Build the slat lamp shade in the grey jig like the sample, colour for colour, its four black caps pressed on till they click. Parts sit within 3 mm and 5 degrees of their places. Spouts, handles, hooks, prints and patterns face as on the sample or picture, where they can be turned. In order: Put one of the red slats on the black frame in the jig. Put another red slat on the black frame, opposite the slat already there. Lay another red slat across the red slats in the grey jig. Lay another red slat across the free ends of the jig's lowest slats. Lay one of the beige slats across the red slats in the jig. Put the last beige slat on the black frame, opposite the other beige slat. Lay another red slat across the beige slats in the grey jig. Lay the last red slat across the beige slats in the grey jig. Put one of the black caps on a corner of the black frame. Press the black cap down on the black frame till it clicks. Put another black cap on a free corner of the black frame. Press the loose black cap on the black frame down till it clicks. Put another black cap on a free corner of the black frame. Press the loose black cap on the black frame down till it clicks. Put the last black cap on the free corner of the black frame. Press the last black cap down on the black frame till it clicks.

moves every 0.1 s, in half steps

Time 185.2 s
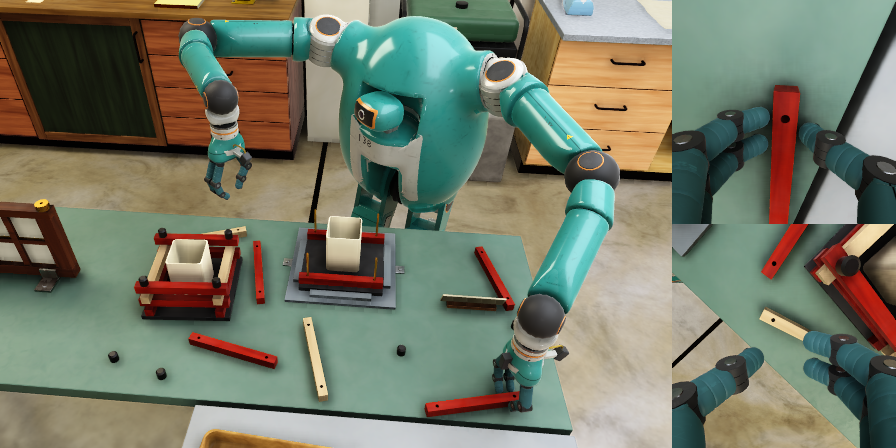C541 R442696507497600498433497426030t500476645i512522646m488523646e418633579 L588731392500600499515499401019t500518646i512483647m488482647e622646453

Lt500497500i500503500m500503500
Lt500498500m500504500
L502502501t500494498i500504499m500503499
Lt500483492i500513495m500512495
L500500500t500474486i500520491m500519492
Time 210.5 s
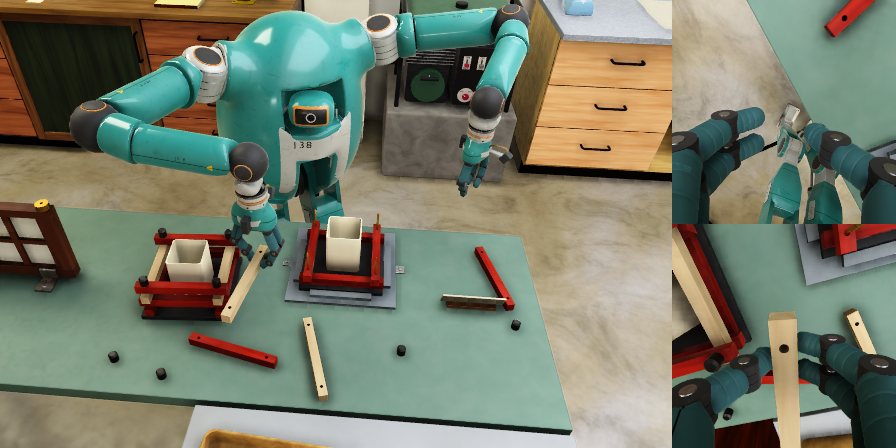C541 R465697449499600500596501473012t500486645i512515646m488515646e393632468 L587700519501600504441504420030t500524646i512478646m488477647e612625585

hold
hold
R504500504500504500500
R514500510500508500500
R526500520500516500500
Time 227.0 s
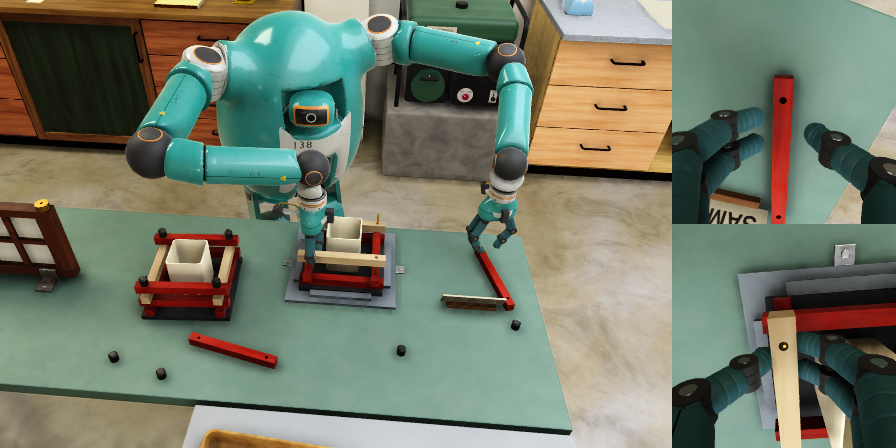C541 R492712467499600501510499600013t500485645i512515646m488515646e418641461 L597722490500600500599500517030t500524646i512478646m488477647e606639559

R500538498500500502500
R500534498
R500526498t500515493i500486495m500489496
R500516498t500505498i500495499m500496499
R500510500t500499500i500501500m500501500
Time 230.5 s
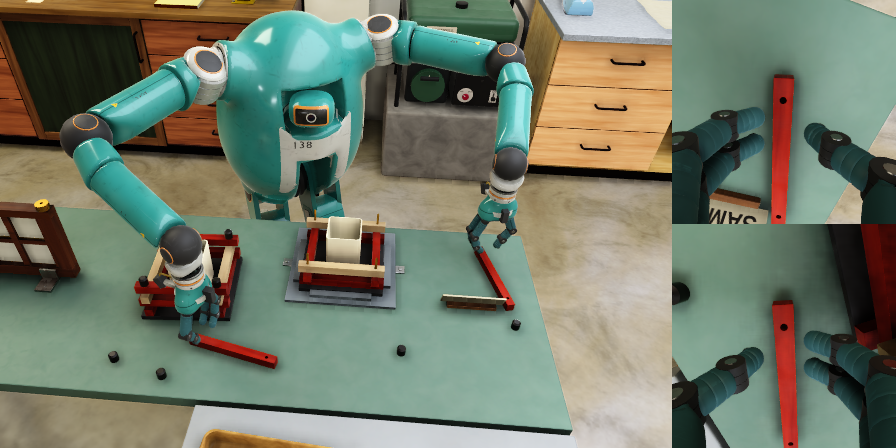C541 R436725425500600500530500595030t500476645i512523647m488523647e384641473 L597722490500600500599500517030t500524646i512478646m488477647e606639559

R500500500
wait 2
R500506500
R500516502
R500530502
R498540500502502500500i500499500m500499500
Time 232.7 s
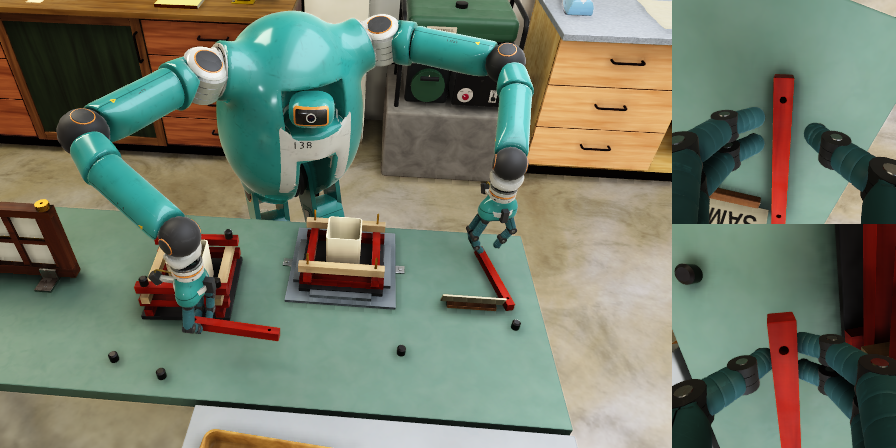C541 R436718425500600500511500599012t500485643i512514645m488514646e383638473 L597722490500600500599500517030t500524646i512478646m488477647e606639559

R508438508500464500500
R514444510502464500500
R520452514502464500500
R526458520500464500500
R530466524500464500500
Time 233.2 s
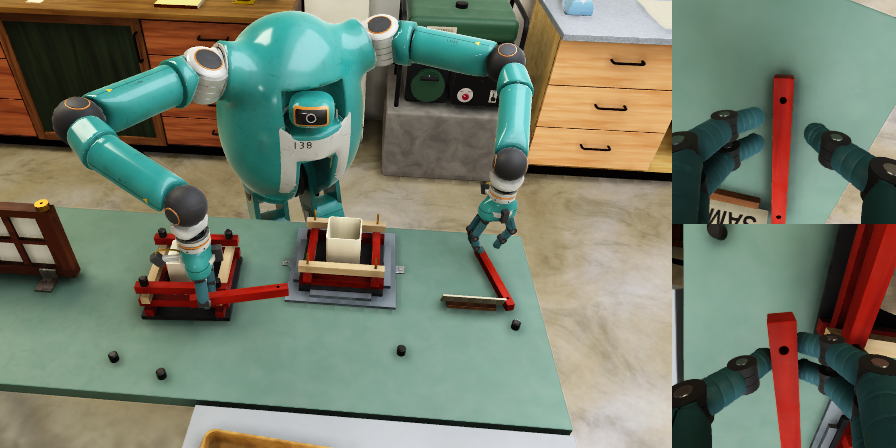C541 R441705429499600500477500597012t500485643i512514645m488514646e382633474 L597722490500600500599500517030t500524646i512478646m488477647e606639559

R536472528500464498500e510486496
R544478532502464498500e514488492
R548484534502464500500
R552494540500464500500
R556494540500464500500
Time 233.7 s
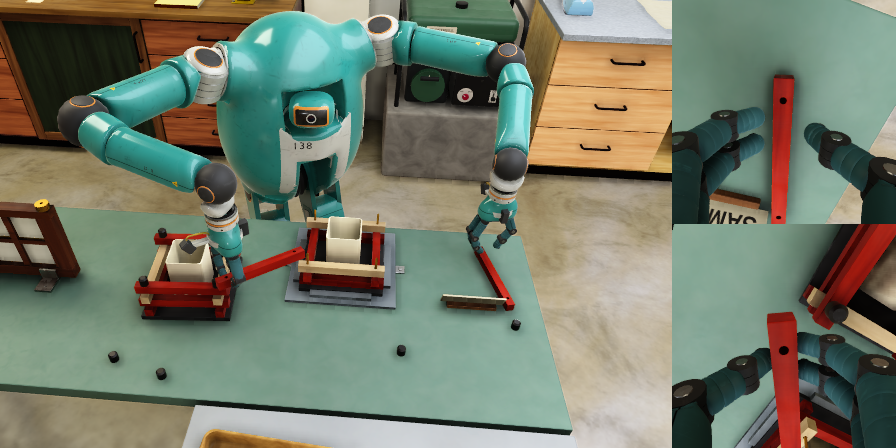C541 R452700438500600500448500585012t500485643i512514645m488514646e386631472 L597722490500600500599500517030t500524646i512478646m488477647e606639559

R556498544500464500500
R558500544500464500500
R560500544500464500500
R560500544502464500500
R558498544502464500500e544502482
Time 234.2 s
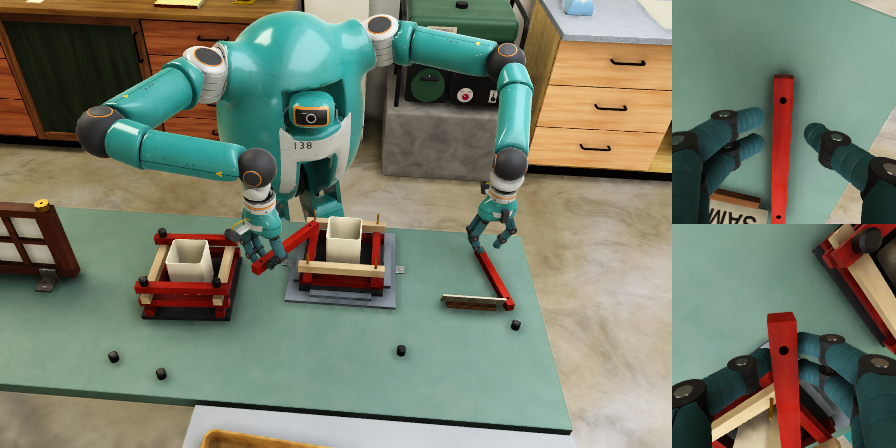C541 R470700451499600501420499560012t500485643i512514645m488514646e396634467 L597722490500600500599500517030t500524646i512478646m488477647e606639559

R558498544500464498500e546500484
R558498544500464498500
R558502546502464500500
R560500544500464500500
R560498542500464500500
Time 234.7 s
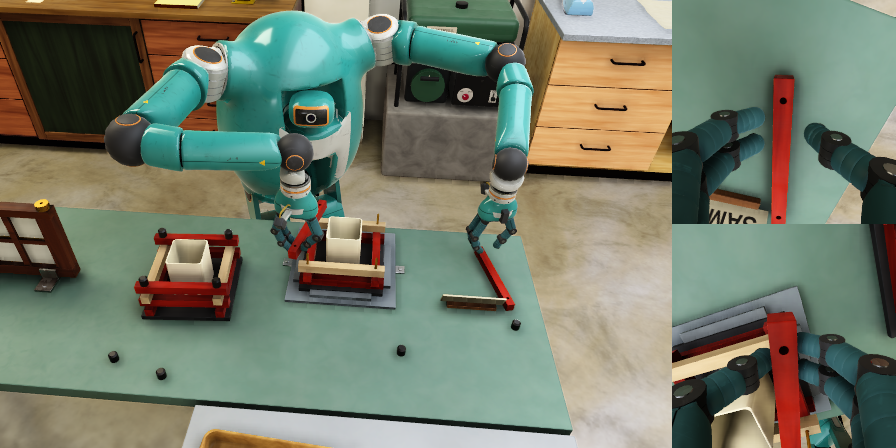C541 R486700463499600500404499530012t500485643i512514645m488514646e409635463 L597722490500600500599500517030t500524646i512478646m488477647e606639559

R554500540500468500500
R546500536500472500500
R534500526500478500500
R522500516502486500500
R510500508
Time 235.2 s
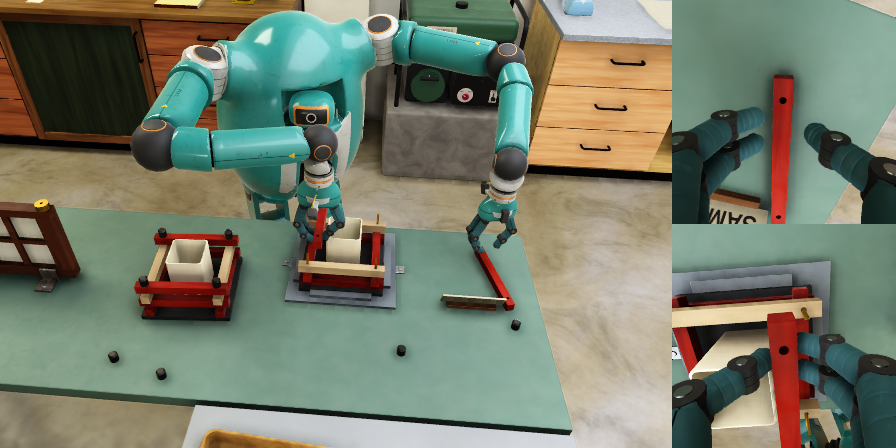C541 R496700471499600500400499509012t500485643i512514645m488514646e421637461 L597722490500600500599500517030t500524646i512478646m488477647e606639559

R504498504500498498500
hold
R500500500500500500500
hold
R496502498502500502500
R488504498502500504500
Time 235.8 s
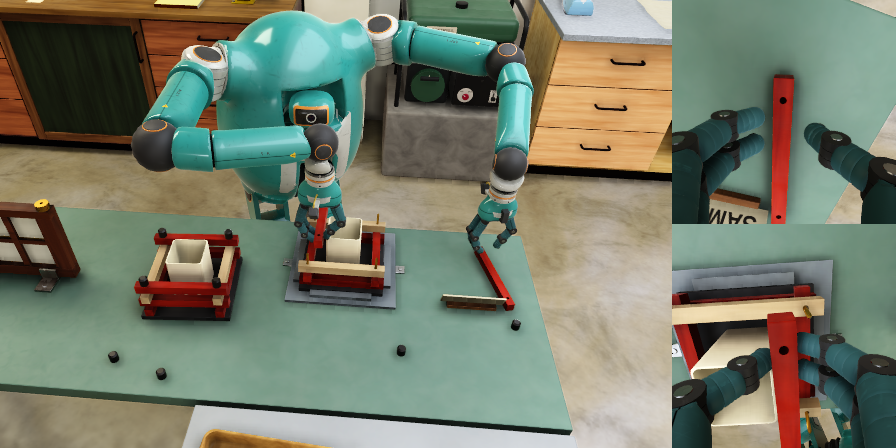C541 R496700471499600500400499509012t500485643i512514645m488514646e422637461 L597722490500600500599500517030t500524646i512478646m488477647e606639559

R478512496504500506500
R470520494506500508500e488500500
R474524494504500508500
R486524496502500506500
R494522498
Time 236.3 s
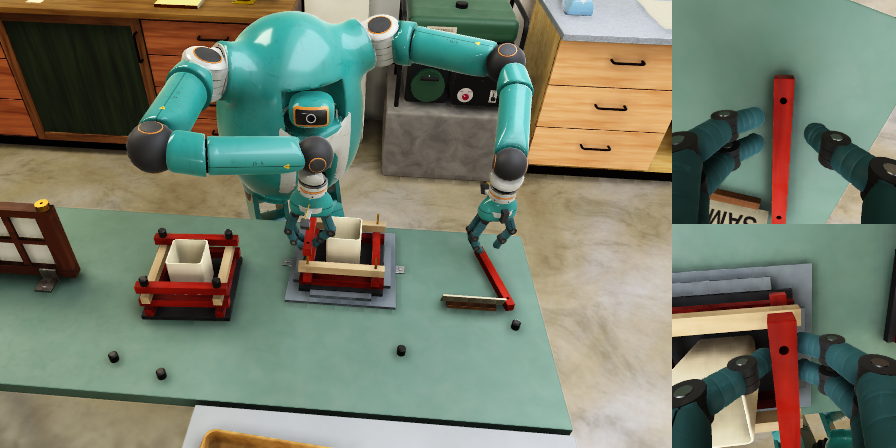C541 R490705470492600504401492509012t500485643i512514645m488514646e419638461 L597722490500600500599500517030t500524646i512478646m488477647e606639559

R500518500
R500514500
R500514500
R500512500
R500510500
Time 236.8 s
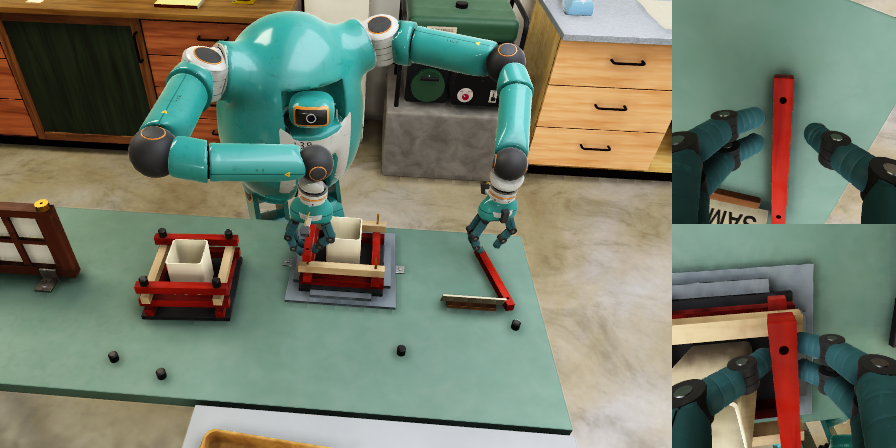C541 R490709470492600504401492509012t500485643i512514645m488514646e420641461 L597722490500600500599500517030t500524646i512478646m488477647e606639559

R500506500
Ri500479490m500480491
R500500500
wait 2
R500506500
R500514500
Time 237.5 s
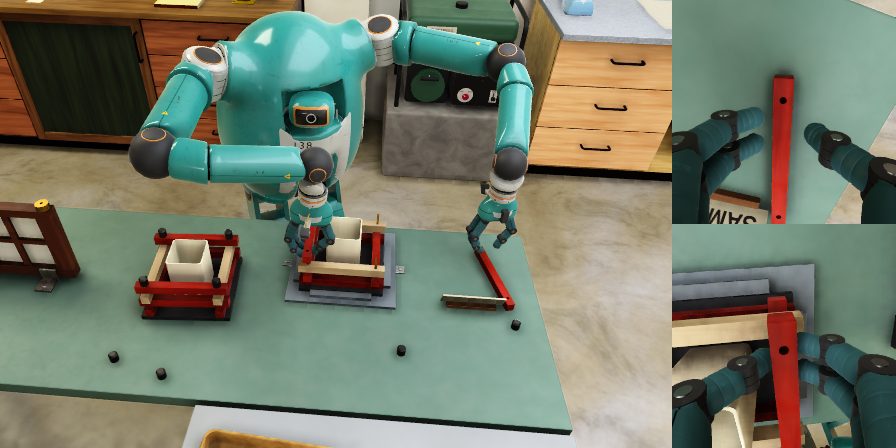C541 R489710470492600504401492509012t500485643i512514645m488514646e420641461 L597722490500600500599500517030t500524646i512478646m488477647e606639559

R502518500500502498500
R502520500t500523489m500481492
R500516502t500511495i500490496m500491496
R500512502t500499500i500500501m500500501
R502506500t500499500i500502500m500502500
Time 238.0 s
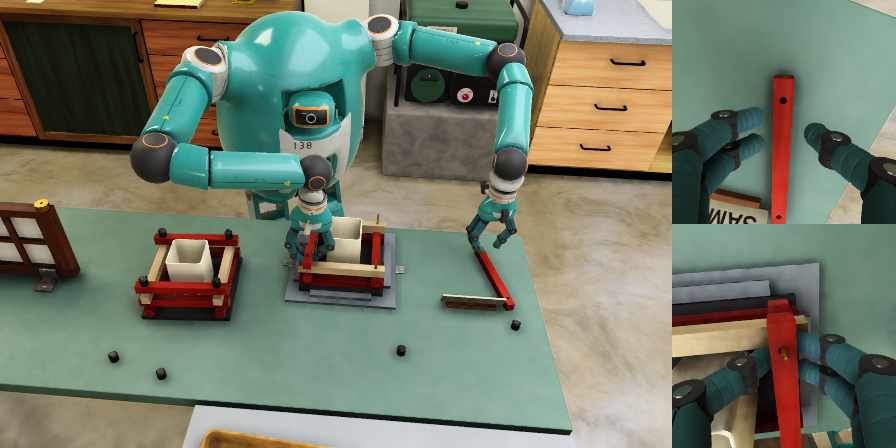C541 R490715470493600504401493510014t500484643i512515646m488515646e420644461 L597722490500600500599500517030t500524646i512478646m488477647e606639559

Rt500497500i500502500m500502500
R500504500t500496500i500503499m500503499
hold
Rt500496501
Rt500495502
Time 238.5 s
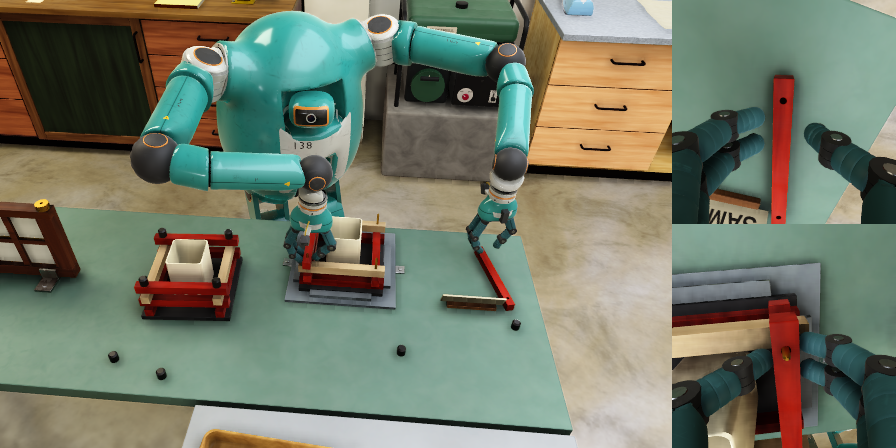C541 R490715470493600504401493510019t500483642i512519645m488519646e420644461 L597722490500600500599500517030t500524646i512478646m488477647e606639559

R500498500
R500488500t500494502
R500472500
R498452498t500499501i500502501m500502501
R490448492500504500500t500500501i500503501m500503501
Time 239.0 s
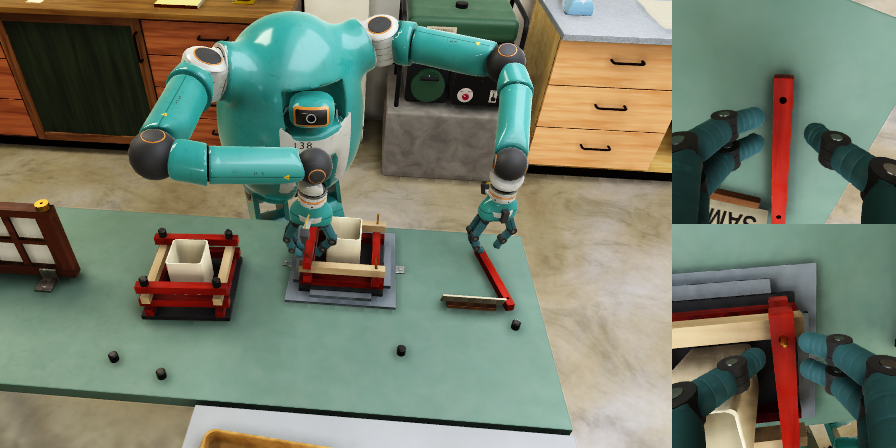C541 R490709470493600504401493510025t500477644i512519646m488520646e419641461 L597722490500600500599500517030t500524646i512478646m488477647e606639559

R474464478500512500500t500499501i500503501
R454486460500522500500
R436502444500530498500i500502500m500501500
R426506436498534498500m500501500e428488520
R420506431498538500500i500501500e430486522
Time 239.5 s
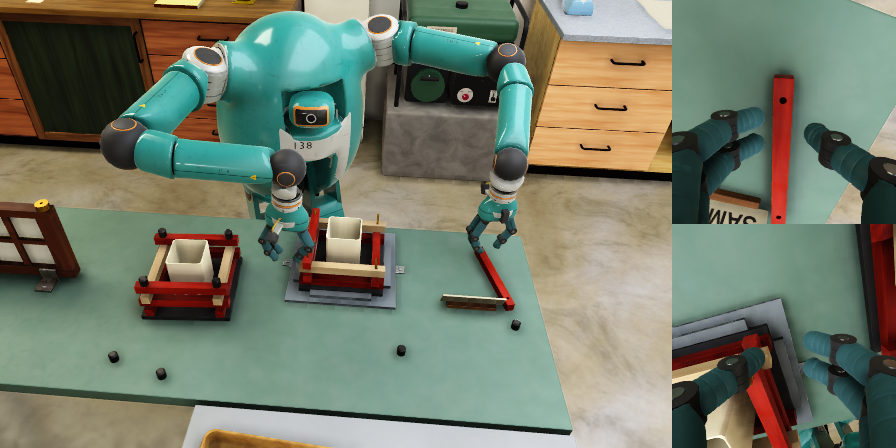C541 R478705460495600505404494528029t500477645i512522646m488522647e405637464 L597722490500600500599500517030t500524646i512478646m488477647e606639559

R420506429498538500500t500499500e434488524
R418512429498538498500e442494524
R420506427498538498500
R420508429498538500500
R420508429498538500500
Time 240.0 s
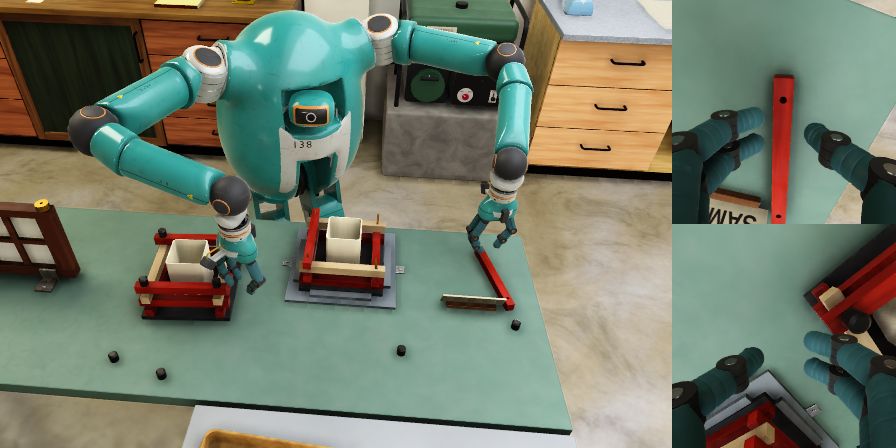C541 R456707440498600505420495560030t500476645i512523646m488523647e390635470 L597722490500600500599500517030t500524646i512478646m488477647e606639559

R422506430496538500500
R422508432496538500500
R420510431498538500500
R424514434498538500500e490500506
R428518436496538500500
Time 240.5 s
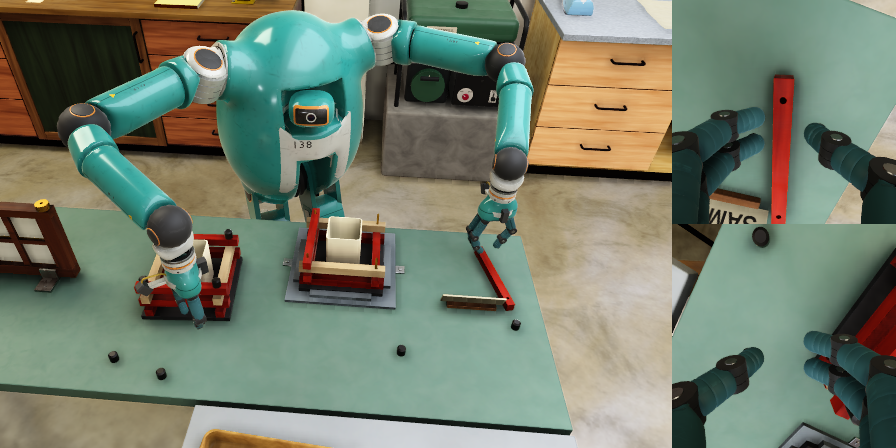C541 R433710420499600503450497586030t500476645i512523646m488523647e384636473 L597722490500600500599500517030t500524646i512478646m488477647e606639559

R436526442496536500500
R442534450496536500500
R454544460498536500500
R468550470498534502500
R480548480498526502500
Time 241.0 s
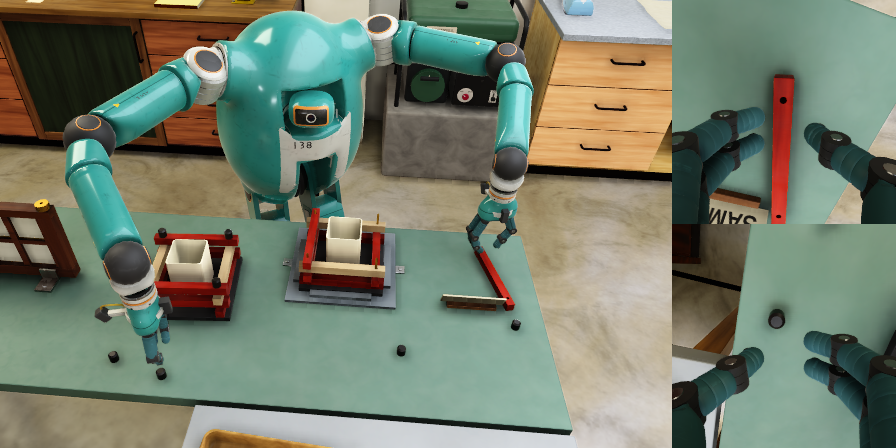C541 R419720407500600501481499598030t500476645i512523646m488523647e386642471 L597722490500600500599500517030t500524646i512478646m488477647e606639559

R490538490498518500500
R496524498498510500500
hold
R500502500
hold
hold
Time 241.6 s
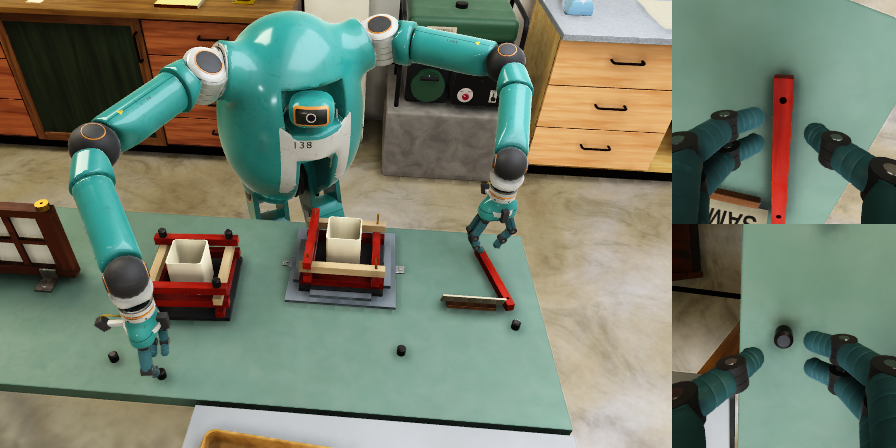C541 R417726406500600500490500599030t500476645i512523646m488523647e387645471 L597722490500600500599500517030t500524646i512478646m488477647e606639559

L498510502
L498522504500498498500
L498534504
L498538500t500495500i500503501m500505500
L500536500t500489500i500510501m500506500
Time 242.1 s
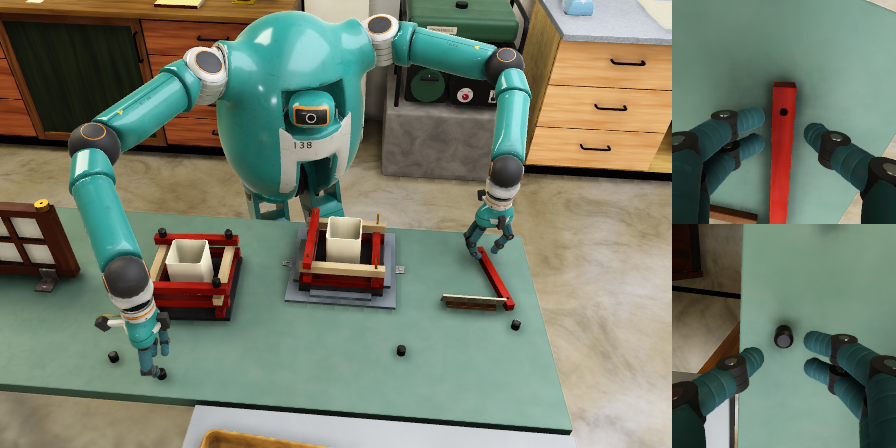C541 R417726406500600500490500599030t500476645i512523646m488523647e387645471 L597729490501600500598499518028t500523646i512478646m488478647e605642559

L500526500t500494500i500510500m500506500
L500512500t500494500i500506500m500506500
Lt500496499i500504499m500503499
Lt500487495i500509497m500508497
Lt500481491i500515494m500513494
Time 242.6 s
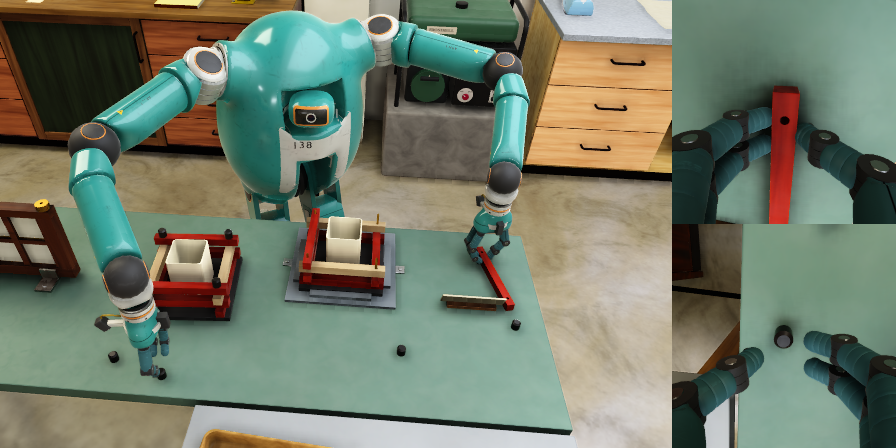C541 R417726406500600500490500599030t500476645i512523646m488523647e387645471 L597732490501600500598499518014t500515646i512485647m488485647e605644558

Lt500483492i500514494m500512495
L504494502t500484493i500513495
L508484502i500513495
L512470502t500483492i500514494m500512495
L510460502
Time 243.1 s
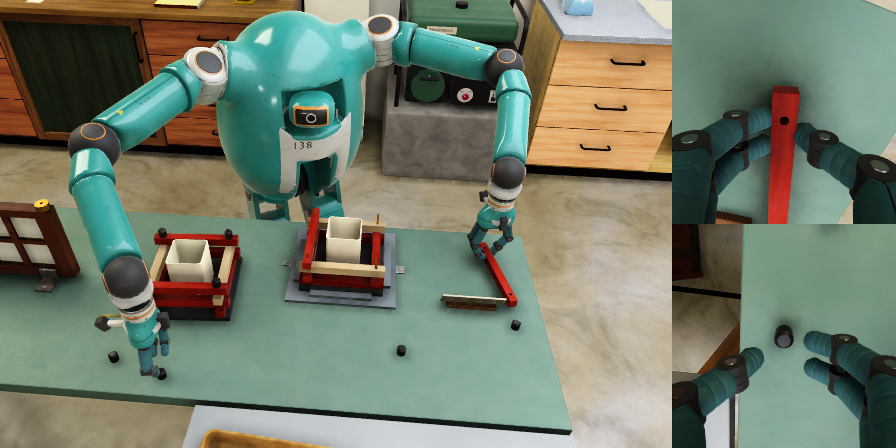C541 R417726406500600500490500599030t500476645i512523646m488523647e387645471 L599728491501600500598499518013t500515645i512485647m488485646e606642559

L496446502500504500500
L476438502500508500500
L452436504500510500500t500482492m500513495
L432438508500510500500i500515494
L418446509500510500500
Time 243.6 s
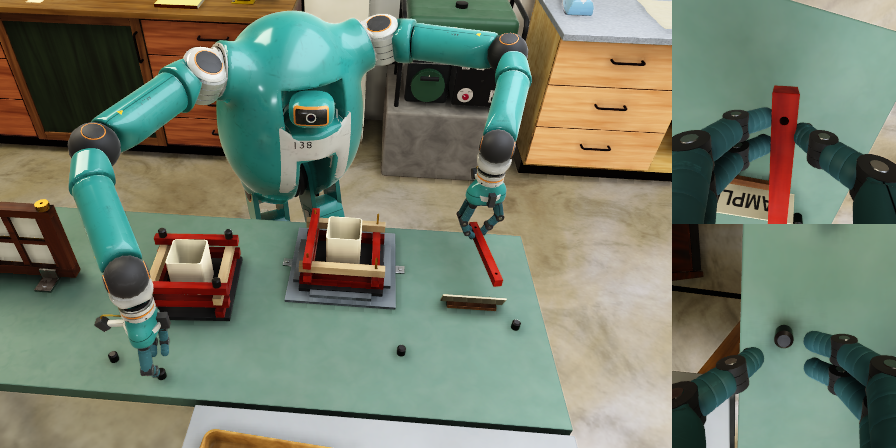C541 R417726406500600500490500599030t500476645i512523646m488523647e387645471 L587711492501600500599499510013t500515645i512485647m488485646e607633561

L410456509500510500500e488468484
L404466509502510500500
L404472509502510500500
L402476509502510500500
L404476509500510500500
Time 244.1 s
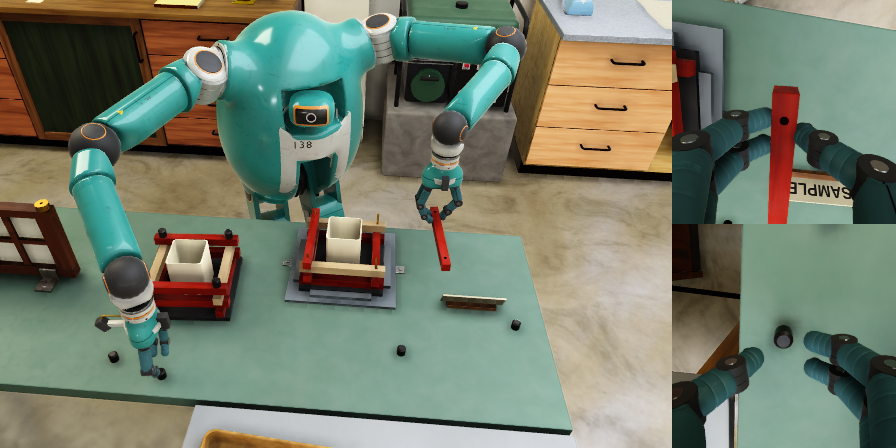C541 R417726406500600500490500599030t500476645i512523646m488523647e387645471 L561703495502600500600498501013t500515645i512485647m488485646e602627555

L404476509500510502500
L406476509500508502500
L416478507500508500500
L430484506500506500500
L450488506500504500500
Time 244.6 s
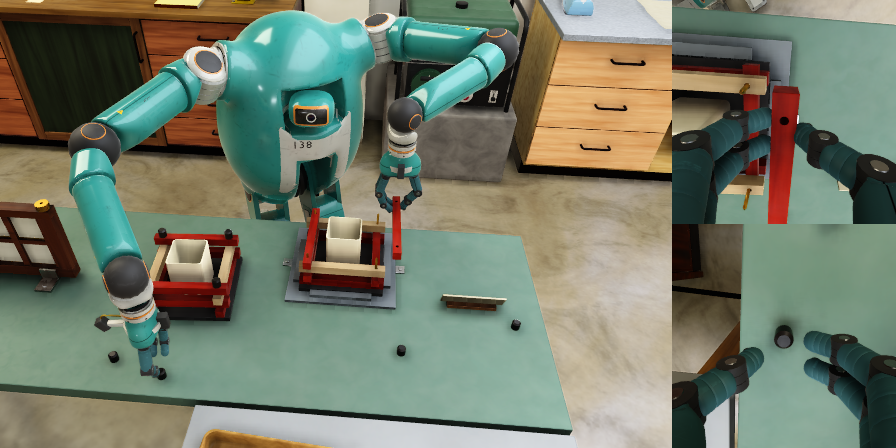C541 R417726406500600500490500599030t500476645i512523646m488523647e387645471 L539697497502600500600498494013t500515645i512485647m488485646e595624544

L472492504500504500500
L488496502
L496500500500500502500
hold
hold
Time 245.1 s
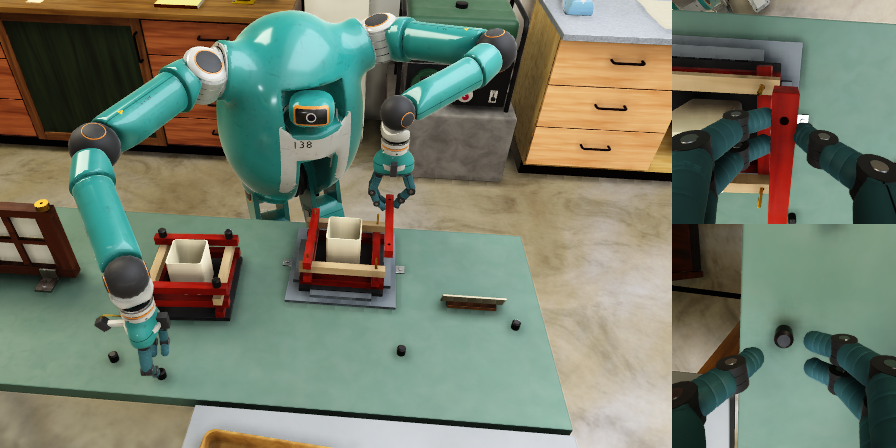C541 R417726406500600500490500599030t500476645i512523646m488523647e387645471 L536697497501600500600499493013t500515645i512485647m488485646e593624543

L490502502
L480508506500500502500
L472518508e490504486
L474528508498498502500e490508486
L484526504
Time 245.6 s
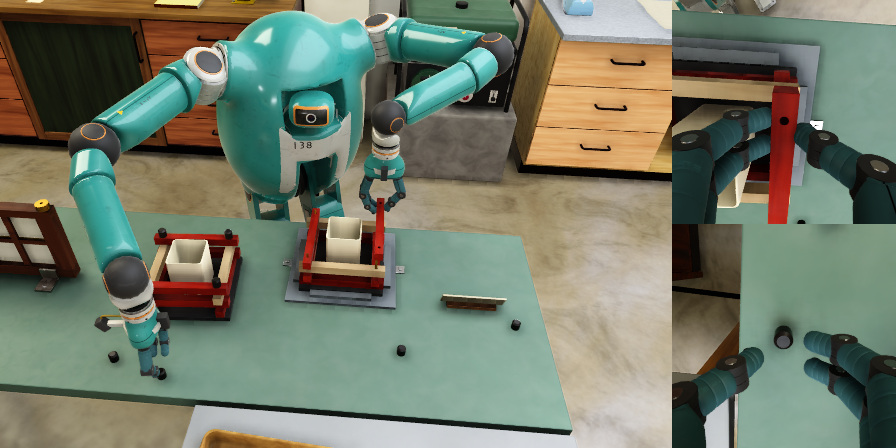C541 R417726406500600500490500599030t500476645i512523646m488523647e387645471 L531701499500600499600500493013t500515645i512485647m488485646e591625540

L494522502
L500518502
L500516500
L500514500
L500512500
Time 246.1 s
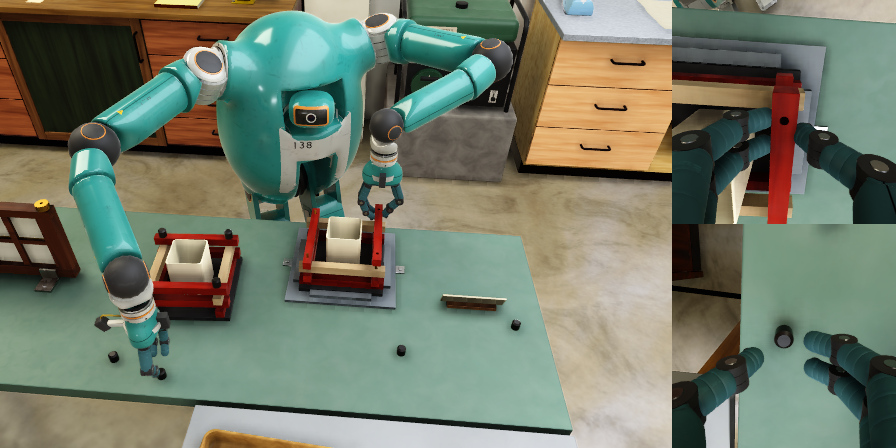C541 R417726406500600500490500599030t500476645i512523646m488523647e387645471 L530706499500600499600500494013t500515645i512485647m488485646e591628539

hold
L500502500
hold
hold
L500508500
L498518500
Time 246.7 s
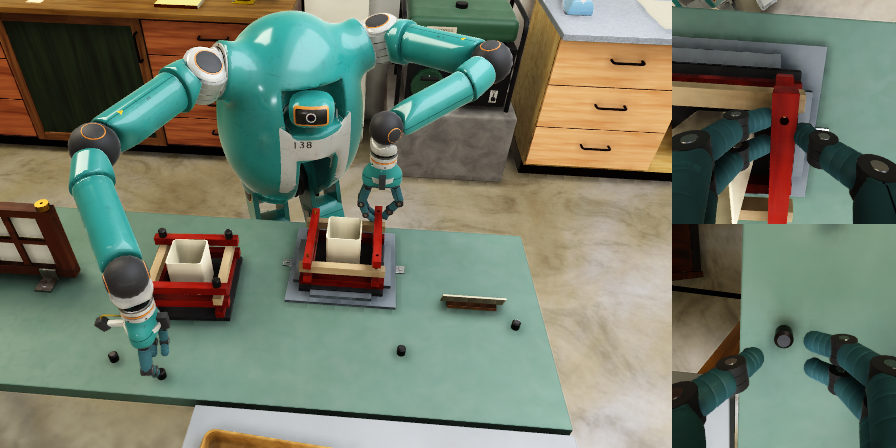C541 R417726406500600500490500599030t500476645i512523646m488523647e387645471 L530707499500600499600500493013t500515645i512485647m488485646e591629539

L498522500
L500520500500500502500t500487494i500511496m500510496
L500516500t500495498i500504499m500503499
L500510500500500500500t500501500i500499500m500499500
Lt500502500i500498500m500498500
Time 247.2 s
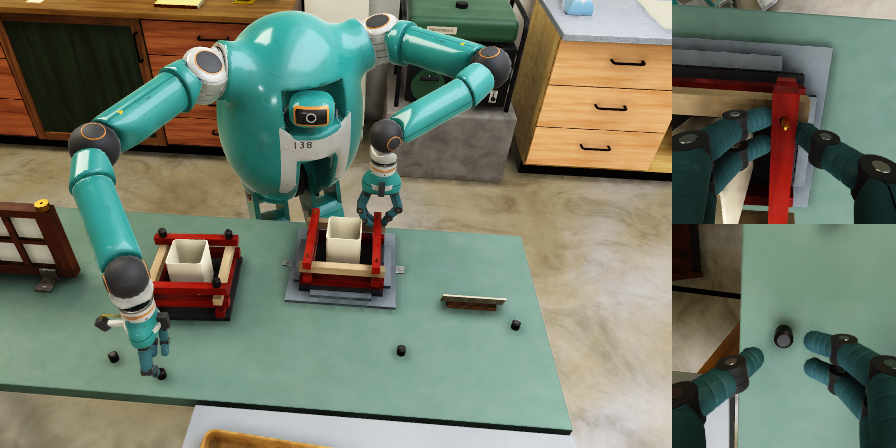C541 R417726406500600500490500599030t500476645i512523646m488523647e387645471 L530712499499600500600501493016t500516645i512484647m488483647e591632538

Lt500503500i500497500m500497500
L500502500t500504500i500496500m500496500
Lt500506500i500494500m500495500
hold
hold
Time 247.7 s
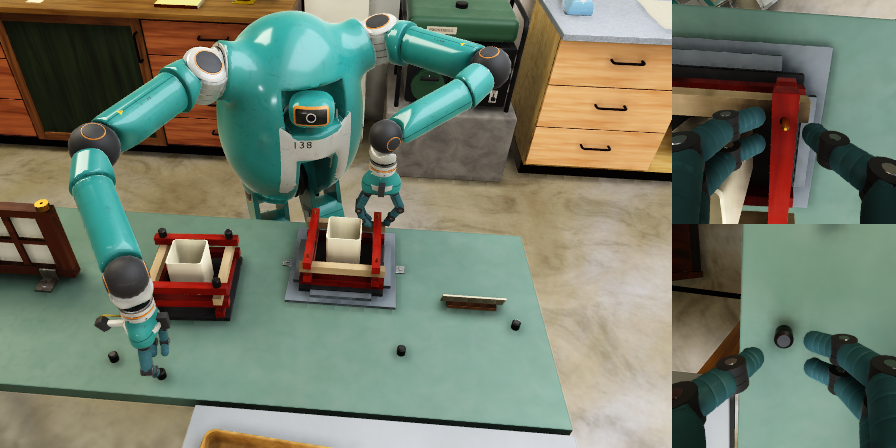C541 R417726406500600500490500599030t500476645i512523646m488523647e387645471 L530712499499600500600501493028t500523645i512478647m488478647e590632538

L500488500
L500474500
L502456500
L508446504
L528458514
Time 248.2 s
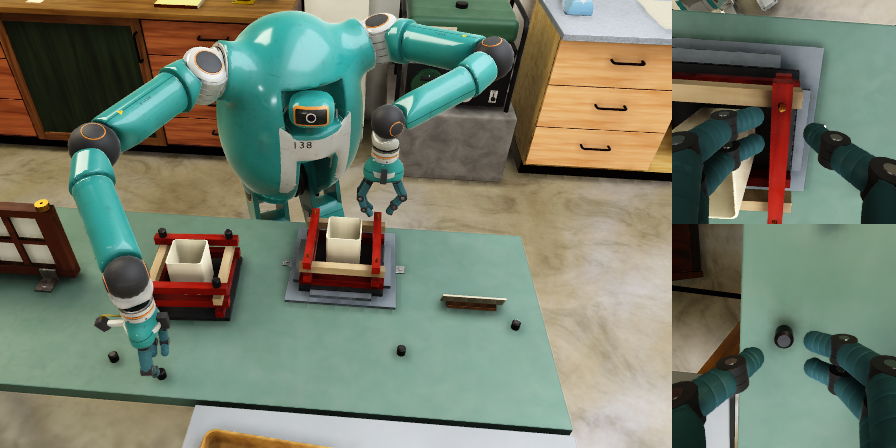C541 R417726406500600500490500599030t500476645i512523646m488523647e387645471 L531703499499600499600501493029t500524645i512477647m488478647e592628540

L550480524
L564494532
L566498532
L550500526e528490546
L530500516
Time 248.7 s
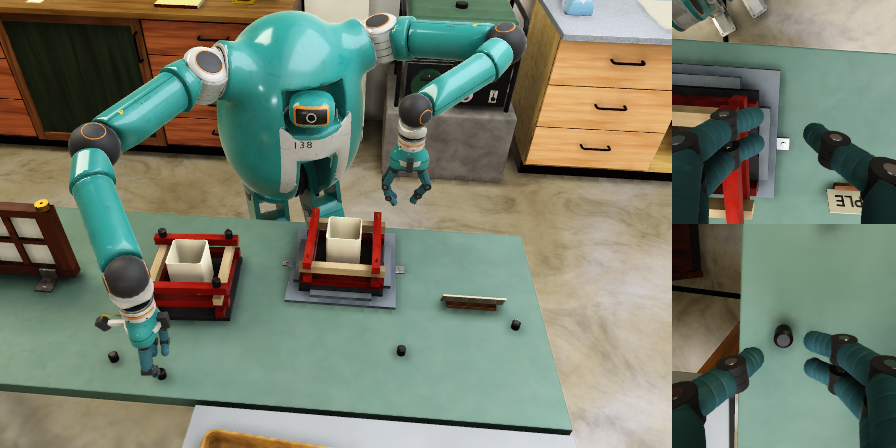C541 R417726406500600500490500599030t500476645i512523646m488523647e387645471 L546701507499600499600501493029t500524645i512477647m488477647e601625554

L514500506
hold
hold
hold
R500510498
R500522498
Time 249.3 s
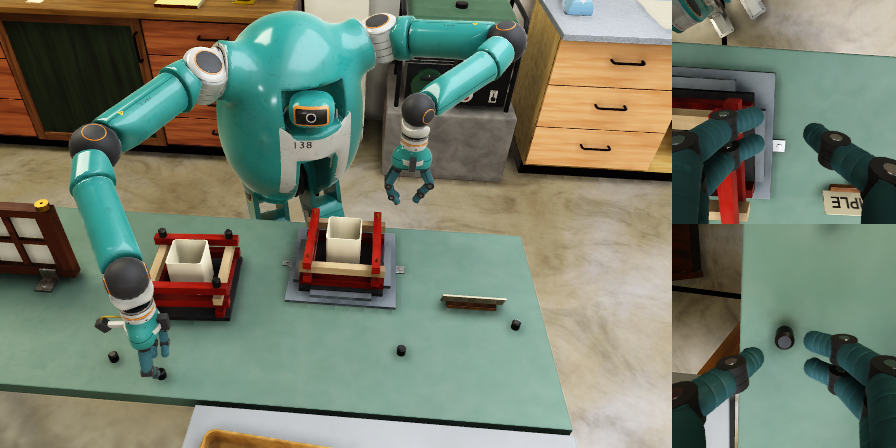C541 R417727406500600500490500599030t500476645i512523646m488523647e387645471 L547701507499600499600501493029t500524645i512477647m488477647e602624555

R500534498500502500500
R500538498t500503500i500496500m500496500
R500534498t500511500i500489500m500489500
R500526498t500507499i500495499m500494499
R502514500t500501500i500498500m500498500
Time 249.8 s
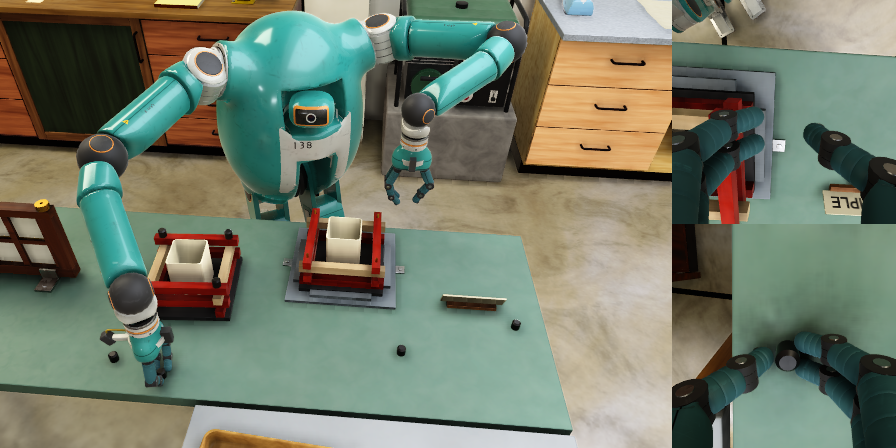C541 R417735405500600500491500600015t500484645i512516646m488516646e390650470 L547701507499600499600501493029t500524645i512477647m488477647e602624555

Rt500501500i500499500m500498500
Rt500512496i500490497m500490497
Rt500523489i500482493m500482493
Rt500524487i500481491m500481491
Rt500520490i500484493m500484493
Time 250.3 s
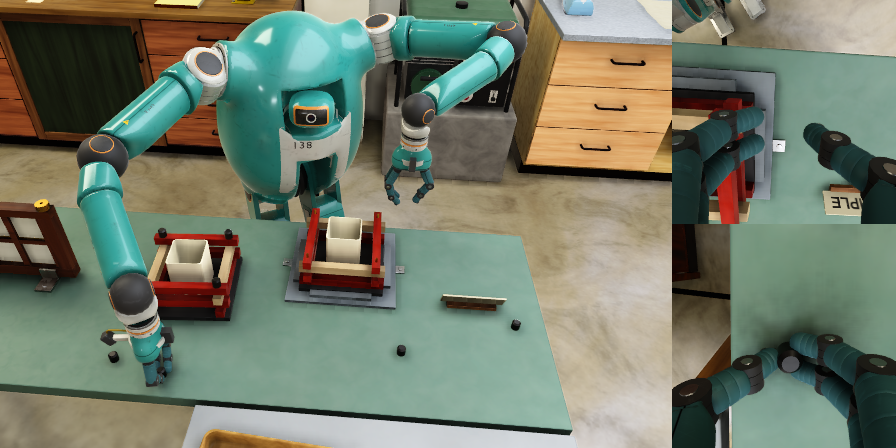C541 R417736405500600500491500600006t500489643i512512645m488512645e390650470 L547701507499600500600501493029t500524645i512477647m488477647e602624555

R500494500t500518491
R500484500t500517492e496484500
R502468502e492474502
R508452506t500516492i500485494m500485494
R524448520
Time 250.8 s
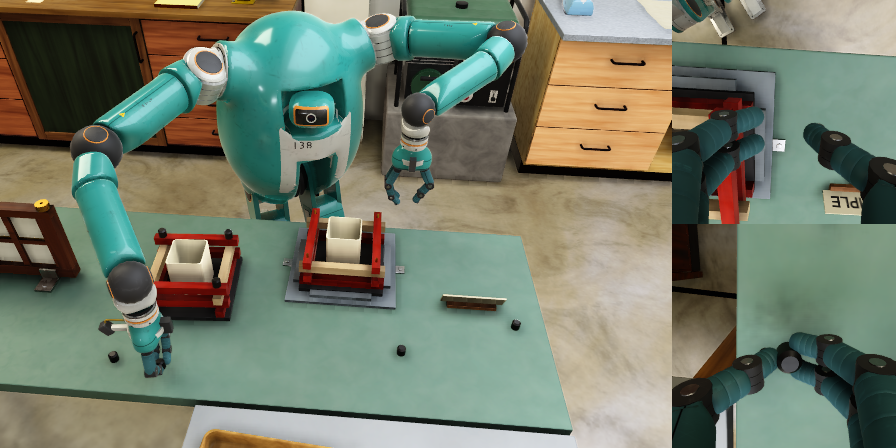C541 R419727406500600500491500600006t500489643i512512645m488511645e388646470 L547700507499600499600501493029t500524645i512477647m488477647e602624555

R546458540t500516492i500486494m500486494
R564466554t500515493i500486495
R574466560i500487495
R578466562m500487494
R578468562t500514494m500487495e506478496
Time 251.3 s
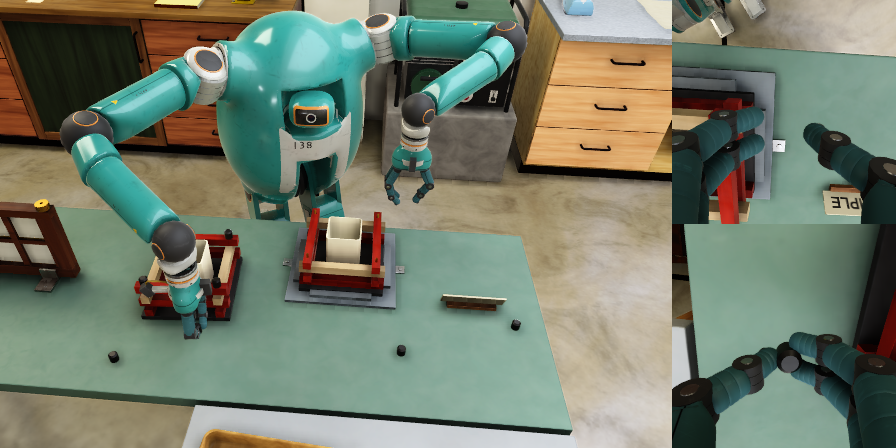C541 R437718422500600499491501600006t500488643i512512645m488511645e385639472 L547701507499600500600501493029t500524645i512477647m488477647e602624555

R578468564i500488495m500488495
R578468564t500513494
R578466564i500489495m500489495
R578466564m500489496
R578466562502500502500t500512495i500490496
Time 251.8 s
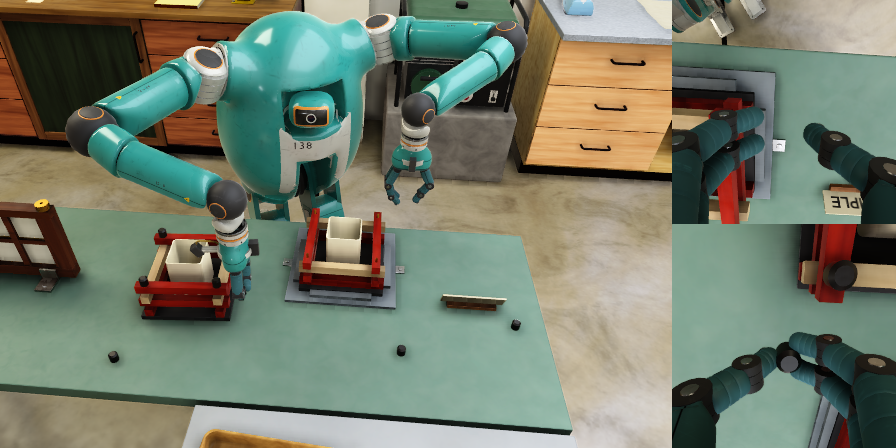C541 R458708439500600499491501600007t500488644i512512645m488512646e389636470 L547701507499600499600501493029t500524645i512477647m488477647e602624555

R580468565m500490496e546490480
R578468562
R576466562
R578472564t500511495i500491496
R580474565m500491496
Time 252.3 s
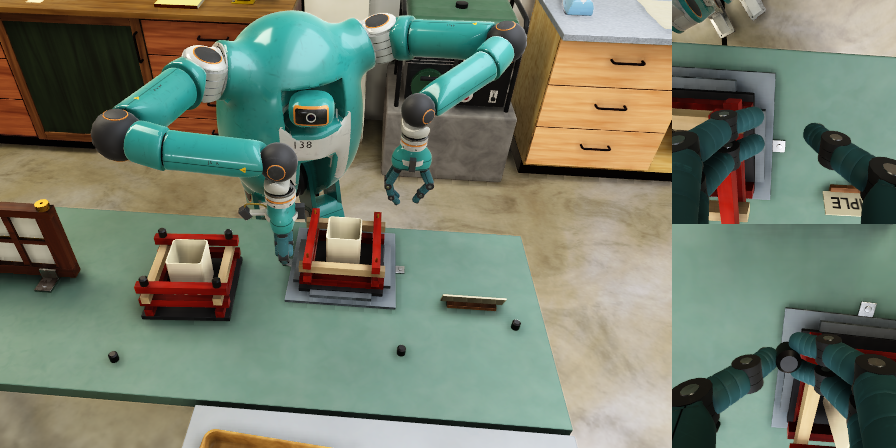C541 R478700455500600500491500600007t500488644i512512645m488511646e403634464 L547701507499600500600501493029t500524645i512477647m488477647e602624555

R576482560500498500500
R566494554e564498486
R548506540
R526516520
R510516506
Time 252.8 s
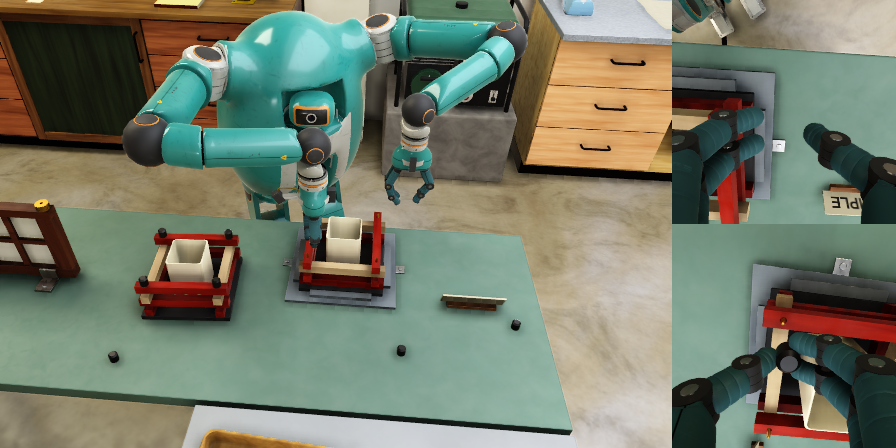C541 R493700467500600499490501600007t500488644i512512645m488512645e418635461 L547701507499600499600501493029t500524645i512477647m488477647e602624555

R502510502
hold
hold
R494502498502500502500
R488508494506500504500
R484516492508500506500
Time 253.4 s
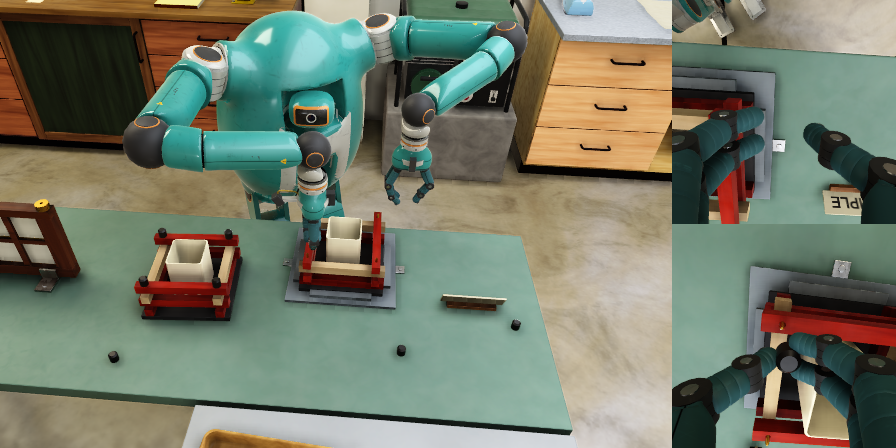C541 R492702467498600502490498599007t500488644i512512645m488512645e418636461 L547701507499600499600501493029t500524645i512477647m488477647e602624555

R484524492508500508500
R490524496
R496520498
R500516500
R500514500
